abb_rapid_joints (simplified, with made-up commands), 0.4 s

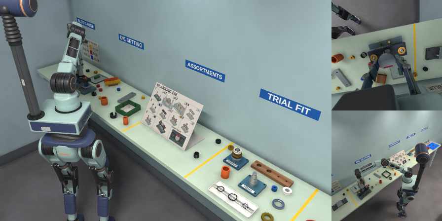R joints -1 57 34 55 -29 74 -115, 659 181 201, 0 1 -100, 58 81 1, 56. Torso joints 420. Base. Camera -1301 -701 1089, 84 10 -53, 11 -99 0
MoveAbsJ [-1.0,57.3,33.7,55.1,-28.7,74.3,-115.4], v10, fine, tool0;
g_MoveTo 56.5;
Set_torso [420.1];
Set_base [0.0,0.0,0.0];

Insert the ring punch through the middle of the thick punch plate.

MoveAbsJ [-1.4,59.0,33.1,56.1,-29.1,71.7,-114.7], v80, fine, tool0;
g_MoveTo 47.1;
Set_base [0.1,0.1,0.0];
